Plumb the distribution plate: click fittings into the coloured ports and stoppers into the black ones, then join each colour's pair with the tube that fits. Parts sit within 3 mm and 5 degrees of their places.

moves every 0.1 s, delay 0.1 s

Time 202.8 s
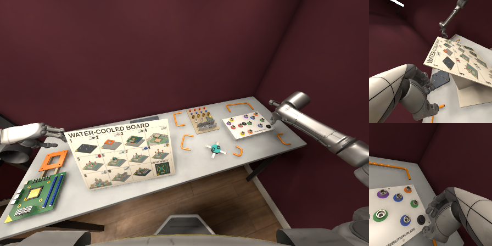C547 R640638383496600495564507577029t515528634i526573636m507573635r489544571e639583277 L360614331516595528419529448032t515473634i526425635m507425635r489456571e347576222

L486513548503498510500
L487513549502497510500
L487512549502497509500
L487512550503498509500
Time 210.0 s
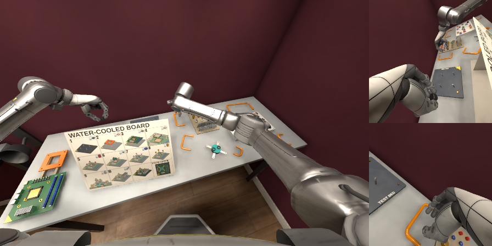C547 R490639403504600492468509594029t515528634i526573636m507573635r489544571e565590325 L396608362505600497437500423013t516466634i526436635m507437635r489454560e351575264

R502499499 Lt499492497
Lt499492498
Lt499492498
Lt499491498 B501497499
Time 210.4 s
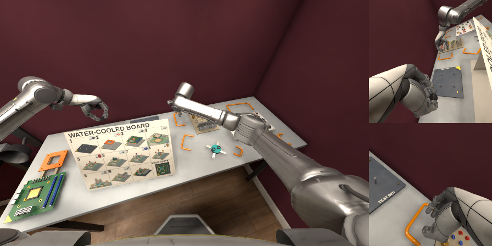C547 R491639403504600492468509594029t515528634i526573636m507573635r489544571e565590325 L396608362505600497437500423013t516466634i526436635m507437635r489454560e351575264

Lt499491498 B502490495
L502498499t499491498 B504479491
Lt499491498 B506468486
Lt499491497 B508458482
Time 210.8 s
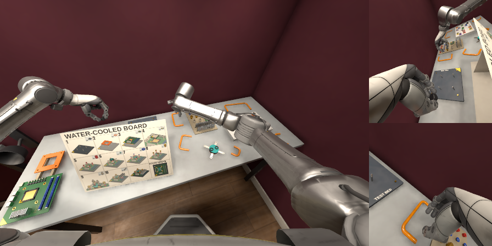C547 R492639404505600492468509594029t515528634i526573636m507573635r489544571e570590325 L397608362505600497437501423013t516466634i526436635m507437635r489454560e355575266

Lt499491497 B509450478
Lt499491498 B510443475
Lt499492498 B510438473
Lt499491498 B511435471
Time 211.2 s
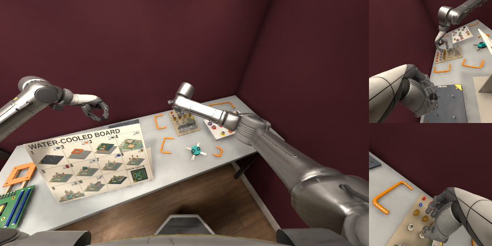C547 R491639403504600492468509594029t515528634i526573636m507573635r489544571e570590325 L397608362505600497437500423013t516466634i526436635m507437635r489454560e355575266

Lt499491497 B511434471
Lt499491497 B511435471
Lt499491498 B511439473
Lt498492498 B510444475
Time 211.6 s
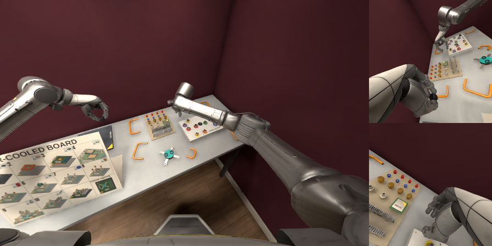C547 R490639403504600492468509594029t515528634i526573636m507573635r489544571e568590325 L396607362505600496437500423013t516466634i526436635m507437635r489454560e354574265

Lt498491498 B508452479
Lt498491498 B507460482
Lt498491498 B506469486
Lt498491497 B504480491
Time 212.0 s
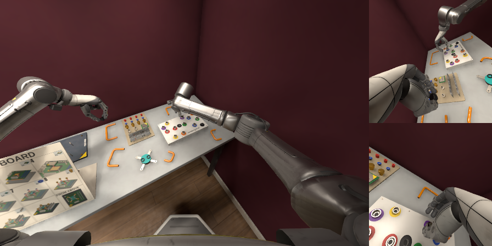C547 R490639403504600492467509594029t515528634i526573636m507573635r489544571e564590325 L395607362505600496437500423013t516466634i526436635m507437635r489454560e349574263

Lt498491497
Lt498491497
Lt498491498
Lt498492498
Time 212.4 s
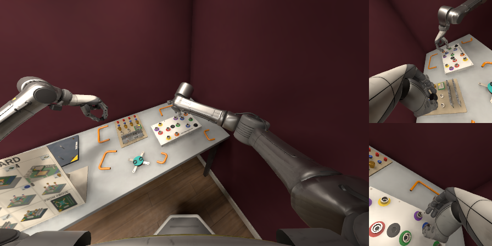C547 R490639403504600492468509594029t515528634i526573636m507573635r489544571e564590325 L396608362505600497437500423013t516466634i526436635m507437635r489454560e350574263

Lt498491498
Lt498491497
Lt498491497
Lt498491498
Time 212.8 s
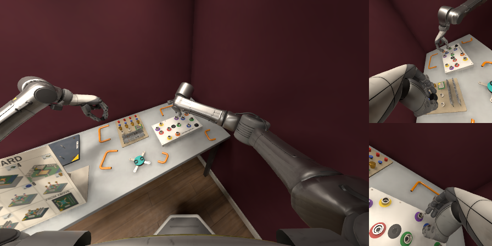C547 R491639403504600492468509594029t515528634i526573636m507573635r489544571e565590325 L396607362505600497437500423013t516466634i526436635m507437635r489454560e350575263

Lt498491498
Lt498491498
R502499500 L502497499t498491497
R508496504500499500500 L502489499t498491497
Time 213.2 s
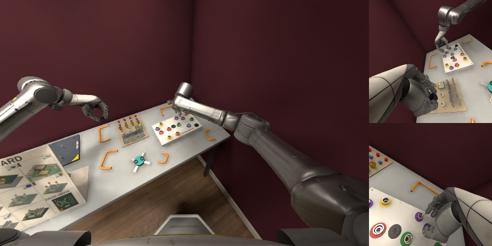C547 R491639403504600492468509594029t515528634i526573636m507573635r489544571e565590325 L396608362505600497437500423013t516466634i526436635m507437635r489454560e351575263

R515491511501498500500 L503478499t498491497
R523486519501497499500 L509465501501498502500t498491498
R529483525501496499500 L517458502501497503500t498491498
R534481529501496499500 L530463506502496504500t498491498
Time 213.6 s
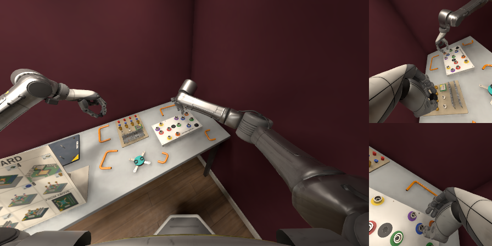C547 R496636408506600492465509593029t515528634i526573636m507573635r489544571e567587326 L398599362504600497438500422013t516466634i526436635m507437635r489454560e350570265

R535481529501496499500 L542472509502495505500t498489497i499504499
R533482527501496499500 L548478511502495505500t498491497
R529484525502496499500 L550481512502495504500t498490497
R523487519502497499500 L550485513503495504500t498488496i499505498m500506498
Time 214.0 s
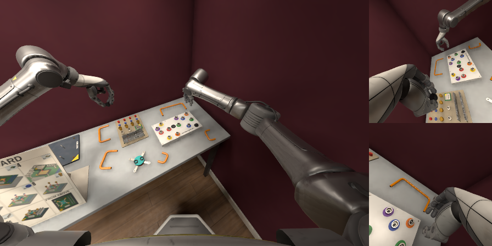C547 R512628422508600494459509591029t515528634i526573636m507573635r489544571e570577330 L415585367496600500444498417013t516466634i526436636m507437635r489454560e356567282

R516490512501498499500 L550488514503495504500t498488496
R509494505 L550491516503495504500t498488496
L550494518502495505500t498488496i499506498
L550496519502495505500t498488496
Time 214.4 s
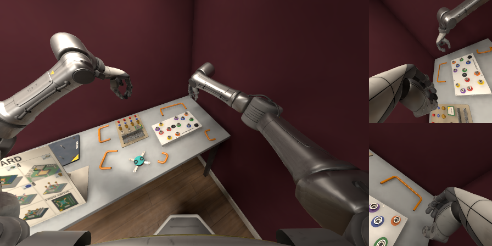C547 R517624427509599495456508590029t515528634i526573636m507573635r489544571e569574331 L436581374490599503451497413013t516465634i526436635m507436635r489454560e370567302

R501499498 L551499518503495505500t498489497
L550505516503495504500t498489497m500507497
L550510514503495504500t498489497
L549515512503496505500t498488496
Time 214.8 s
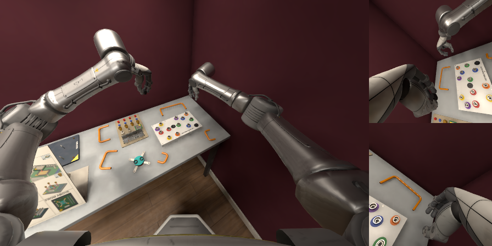C547 R517624427509599495456508590029t515528634i526573636m507573635r489544571e569574330 L455582381483598504457497410013t516465634i526436635m507437635r489454560e383568314

L548520510503496505500t498488496m499506497
L541528508503495505500t498488496
L532536506503495505500t498488497i498505499
L521545504502495504500t498488497
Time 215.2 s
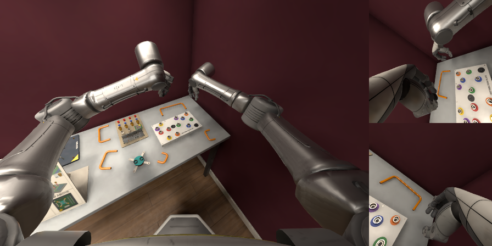C547 R517624427509599495456508590029t515528634i526573636m507573635r489544571e569574330 L474590386475597506464497407013t516465634i526437635m507437635r489454560e402571324

L512550502502495504500t498488497
L506552500503495504500t498488497
L504553499503495505500t498488497i499506498
L504553499502495505500t497488497e512523494
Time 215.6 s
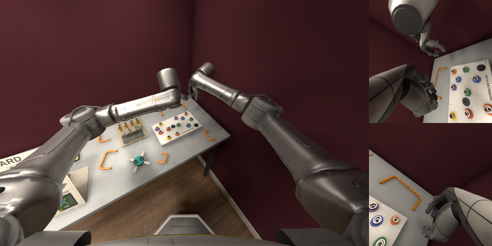C547 R517624427509599495456508590029t515528634i526573636m507573635r489544571e569574330 L481611388468595507472498404013t516465634i525436636m506437635r489454560e411582324

L503552499502495504500t497489497i500505498
L502546499502496504500t497488496
L502540499502497503500t497488496i499505498
L500533499502498502500t497488496
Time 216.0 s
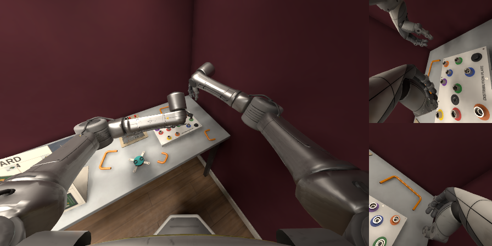C547 R517624427509599495457508590029t515528634i526573636m507573635r489544571e569574330 L482633388461592507479499402013t516466634i526437635m506437635r489454560e416592321

L500526498502498502500t497488496
L500516498t497492498i499503499m500504499
Lt496492498
Lt496492498m500504498
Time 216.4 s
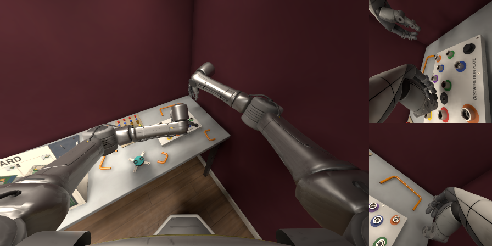C547 R517624427509599495457508590029t515528634i526573636m507573635r489544571e569574330 L482645388458590508482500402013t516466634i526436635m507437635r489454560e419598319

Lt496492498
Lt496492497
Lt496491497
Lt496492497
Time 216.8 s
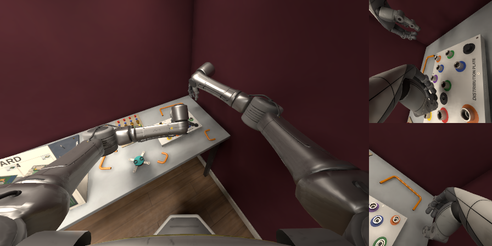C547 R517624427509599495456508590029t515528634i526573636m507573635r489544571e569574330 L482645388458591508482500402013t516466634i525436635m507437635r489454560e419598319

Lt496492498
R499499498 Lt496492498
Lt496492498
Lt496491498
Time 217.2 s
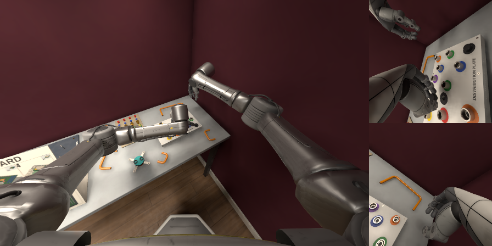C547 R517624427509599495456508590029t515528634i526573636m507573635r489544571e569574330 L482645388458591508482500402013t516466634i525436635m507437635r489454560e419598319

Lt496492498
L499501500500500498500t496492498
L498506500499500494500t496492497e494502497
L498510500499500492500t496491497e492504495
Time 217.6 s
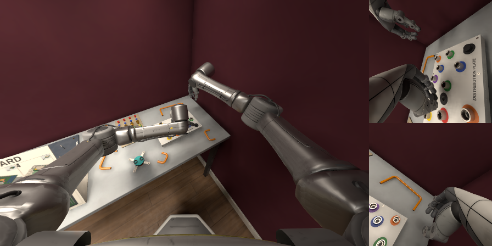C547 R517624427509599495456508590029t515528634i526573636m507573635r489544571e569575330 L482645388459591508482500402013t516466634i525436635m507437635r489454560e418598318

L499511500t496492498e497505496
L499509499t496492498e501504498
L500507499t496492498
R501498498 L500505499t496491498i500503499
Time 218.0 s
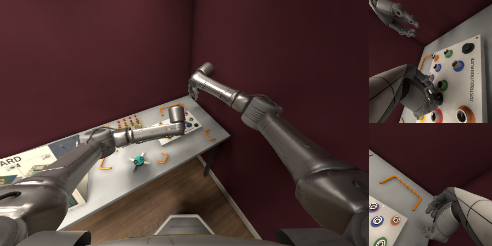C547 R517624427509599495456508590029t515528634i526573636m507573635r489544571e569575330 L482650388466594507482500402013t516466634i525436635m507437635r489454560e416600317

L500503499t496491498
Lt496492497
L500500499t496492497
Lt496492497
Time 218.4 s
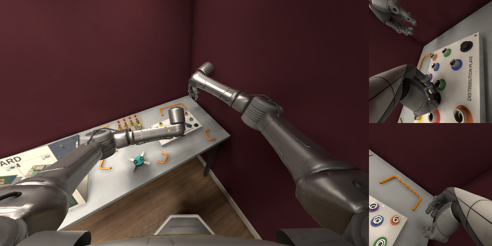C547 R517624427509599495456508590029t515528634i526573636m507573635r489544571e569574330 L481652388466594507482501402013t516466634i526436635m507437635r489454560e416600316

Lt496492498
Lt496491498
Lt496491498
Lt496491498
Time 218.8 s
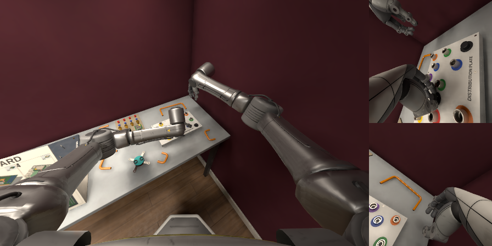C547 R517624427509599495456508590029t515528634i526573636m507573635r489544571e569574330 L481652389466594507482501402013t516466634i526436635m507437635r489454560e416600316

L500500499500499500500t498495499i500502500m500502500
L500500499500497500500t500499500i500501500m500501500
L500500499500496500500t500501500i500499500m500499500
hold
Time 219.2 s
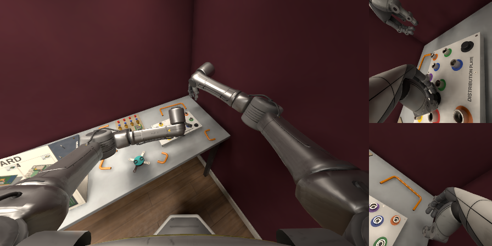C547 R517624427509599495456508590029t515528634i526573636m507573635r489544571e569575331 L481652389466594506484501401014t516467634i526437635m507436635r489454560e417601316

Lt500500499i500498500m500499500
Lt500501499i500497500m500498499
L500499499t499504499i500493500m500495499
L500497499t499506500i500489500m500492500r500502505
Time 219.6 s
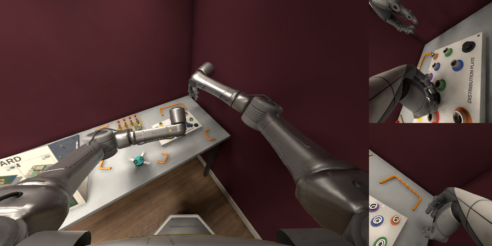C547 R517624427509599495456508590029t515528634i526573636m507573635r489544571e569574331 L481652388466594505486501401017t515468634i526436635m507435635r489454560e418601316

L499496499499500497500t499504501i500489501r500503507
L498494499499501491500t500500501i500496501r500502507
L497493499498502486500i500501500r500501506
L497493500498502484500r500500504
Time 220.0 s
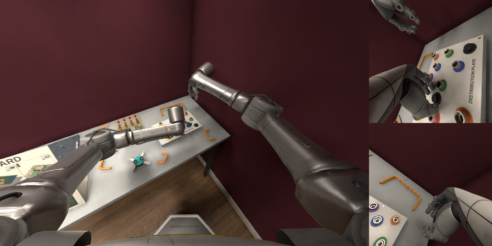C547 R517624427509599495456508590029t515528634i526573636m507573635r489544571e569574330 L481651388471596504486500401031t515473634i526424636m507427635r489457567e415601315

L497494500498502484500
L497494500497502485500i500501500
L497494495496501488500e485498494
L497496488494500494500
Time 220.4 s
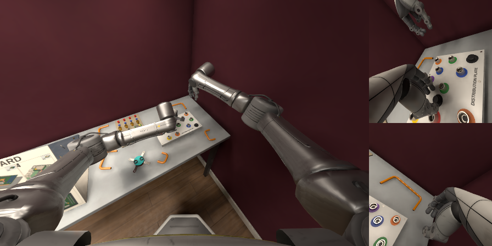C547 R517624427509599495456508590029t515528634i526573636m507573635r489544571e569574330 L481649388494600501483500402029t515472635i526426635m507427635r489457571e407602311

L497498484494500499500
L498501488496500501500
L499503493
L500506497
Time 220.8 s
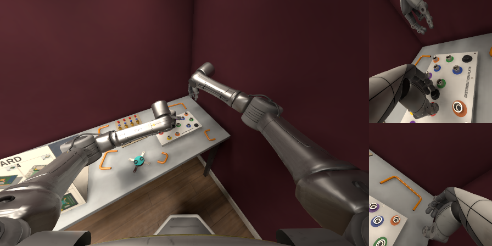C547 R517624427509599495456508590029t515528634i526573636m507573635r489544571e569575330 L480648383499600494482493402029t515472635i526427635m507427635r489457571e403602310

L500509498
L500512498
L500515498
Li500498501m500499501
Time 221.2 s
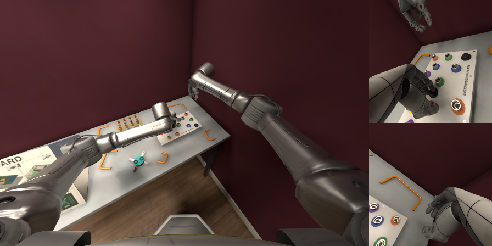C547 R517624427509599495456508590029t515528634i526573636m507573635r489544571e569575331 L480650384499600494482494402027t515472635i525429634m507428634r489457571e403603310

Li500497502m500498502
Li500496502
Lm501496502
L499511496i501494502m501495502
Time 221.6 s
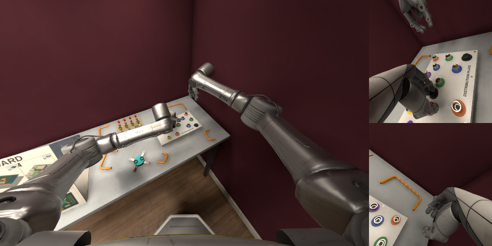C547 R517624428509599495457508590029t515528634i526573636m507573635r489544571e568575331 L480650385499600496483496402026t515472635i525430634m506430634r489457571e404604310

L499508496i501493503
L500500496i501493503m501495503
L500489497m501495502
L500478499i501494501
L501470499i500501499m500501499e497484510
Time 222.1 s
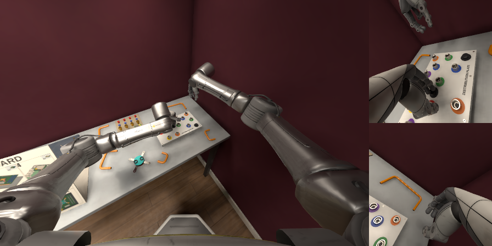C547 R517625427509599495456508590029t515528634i526573636m507573635r489544571e569575331 L480648383499600494483494402031t515472635i526424637m508424637r489457571e403603310

L500472498i500504499m499503499
L500480498i500504499m499503499
L500489499
hold
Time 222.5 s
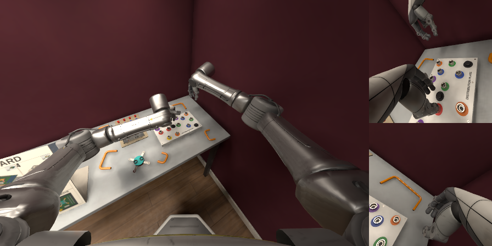C547 R517624427509599495456508590029t515528634i526573636m507573635r489544571e569574331 L480638383498600493483493402029t515472635i526426636m507426636r489457571e402597313

hold
L501499499
hold
hold
hold
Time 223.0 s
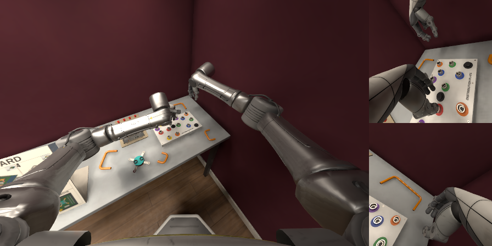C547 R517624427509599495456508590029t515528634i526573636m507573635r489544571e569574330 L480637383498600493483493402029t515472635i526427636m507427636r489457571e402597313

Lt499503500i499495501m500503498
Lt497514502i497483503m499516487
Lt496527501i495471501m499526467
Lt495532498i495469497m500519459
Lt497523497i494480496m501507467
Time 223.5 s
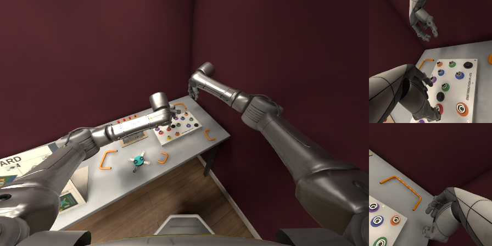C547 R517624427509599495456508590029t515528634i526573636m507573635r489544571e569574330 L480637383498600493483493402057t510498636i521397637m506452601r489457571e402597313

Lt498512497i495491497m501502483
Lm500502493
Lm500500494
hold
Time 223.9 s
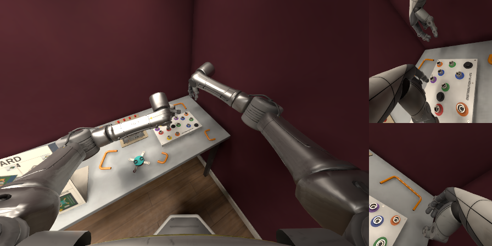C547 R517624427509599495456508590029t515528634i526573636m507573635r489544571e569574330 L480637383498600493482493402072t509510633i516388634m506454584r489457571e402597313

hold
hold
hold
Le496487506
Le489468513
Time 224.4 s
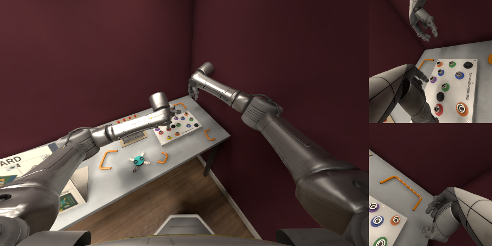C547 R517624427509599495456508590029t515528634i526573636m507573635r489544571e569574330 L480637383498600493482493402073t509510633i516388634m506453580r489457571e401595314

L500499499e488457516
Le491455516
Le494454515
Le498455514
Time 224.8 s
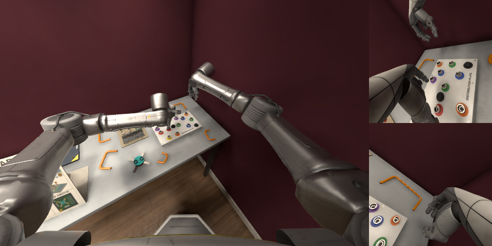C547 R517624427509599495456508590029t515528634i526573636m507573635r489544571e569574330 L480637383498600493483493402073t509510633i516388634m506453580r489457571e397581319

Le502455513
Le507456513
Le509460511
Le508475507
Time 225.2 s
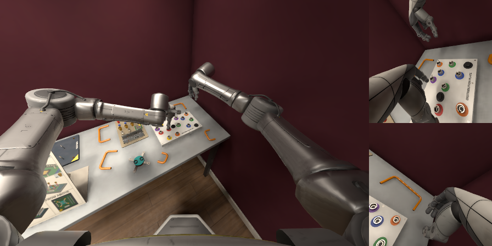C547 R517624427509599495456508590029t515528634i526573636m507573635r489544571e569574330 L480637383498600494483493402073t509510633i516388634m506453580r489457571e398561324

hold
hold
hold
hold
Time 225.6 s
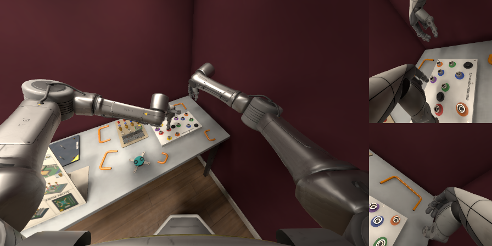C547 R517625427509599495456508590029t515528634i526573636m507573635r489544571e569575330 L480638383498600493483493402073t509510633i516388634m506453580r489457571e399555326

hold
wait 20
R494492493499497498500 L503497492500501500500t500496501i500503501
R487484487498493497500 L507496485t501495501i500507502
R478475481497490496500 L509495481501501500500t501493501i500509501
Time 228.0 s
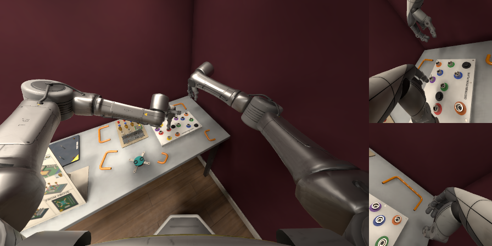C547 R515623425511599495454510588029t515528634i526573636m507573635r489544571e569574330 L481637381498600493482493402071t509508633i516390635m506453580r489457571e399555325

R473469476496487495500 L511496477501502499500t501492500i500510500e502502501
R469465474495485494500 L513497473501502499500t502491500i500510500e502502501
R469465474494485493500 L514499470501502500500t502490499i500510497e505505502
R470467475495486494500 L514502468501502500500t502490495i500510493e503507501
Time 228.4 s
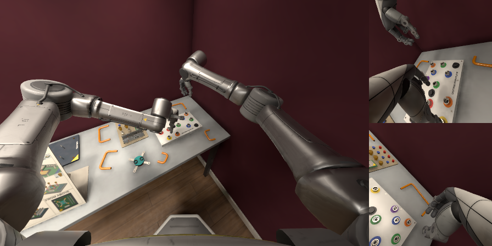C547 R502608415522597491437521575029t515528634i526573636m507573635r489544571e564564333 L487635369499600495479495402050t511495634i516406635m506453580r489457571e399556326

R473471477495488495500e478476504 L512505468501502500500t502490492i500510490
R480477482496491496500 L508507468500502500500t502490490i500509491
R487483487497493497500 L503508469500503500500t502491493i500509495
R493491492 L495508470501503500500t502490496i501509498
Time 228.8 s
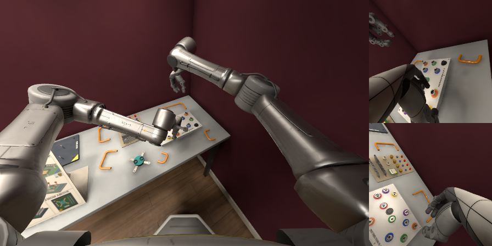C547 R494598408529595490429528565029t515528634i526573636m507573635r489544571e559557335 L490638358499600496476496403031t514483624i516418624m506453580r489457571e399559326

L487506473501502500500i500505500
L480504478500502500500t501495500i501505500e477503487
L474503482500502500500t501496500i501504500e475498485
L471502485501502500500t501495500i501504500e471496482
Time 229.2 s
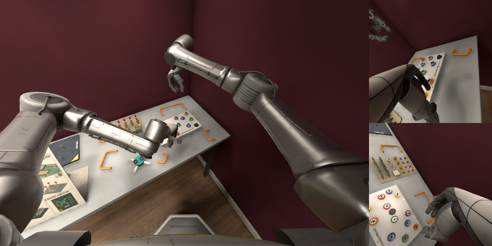C547 R493597407530595490428529563029t515528634i526573636m507573635r489544571e557556335 L483640347499600498473498404019t516475622i518426623m506453580r489457571e393563321

L471503487501502500500i500502500e473498481
L475510490501502500500t500499500i500502500e477503482
L481516492501502500500t500497499i500505498m500500498r500500499
L487517494500502500500t500499500i500501500m501500500r500500501
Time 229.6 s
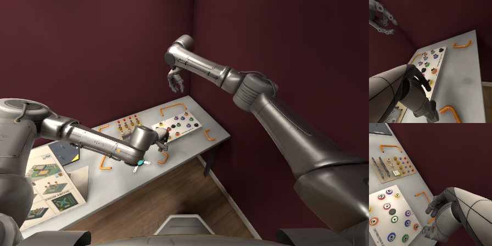C547 R493597407530595490428529563029t515528634i526573636m507573635r489544571e557556335 L471645343500600500470500405012t516470622i518430623m507453579r489457571e380564312

L491516496t500496499i500503499m500500499r500500499
L495515498t500500501i500498501m500500501r500500501
L499513498
L500507499501500500500
